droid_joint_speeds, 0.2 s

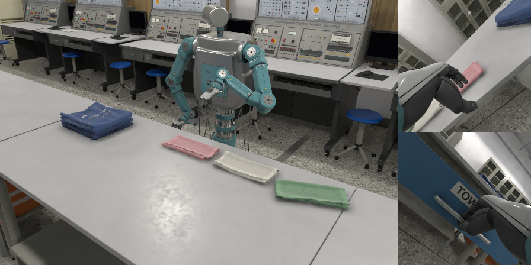R joints 9 37 -100 64 -79 -85 153, 235 -277 577, 62 2 -79, 79 1 62, 0, tips 15 43 123, 21 51 126, 3 44 123. L joints 36 36 -47 141 9 -101 57, 431 152 922, 17 0 -98, -98 1 -17, 50, tips 15 -14 124, 21 -79 125, 4 -79 126. Torso joints 284. Base. Camera 1790 1192 1598, -71 -56 -42, -62 78 0

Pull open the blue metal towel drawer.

[-0.06, -0.01, 0.00, -0.02, -0.02, -0.05, 0.02, 1.00, 0.000, 0.000, 0.000, 0.000, 0.000, 0.000, 0.000, 0.000, 0.000, 0.00, 0.00, 0.00, 0.00, 0.00, 0.00, 0.00, 0.48, 0.000, 0.000, 0.000, 0.000, 0.000, 0.000, 0.000, 0.000, 0.000, 0.000, 0.000, 0.000, 0.00]
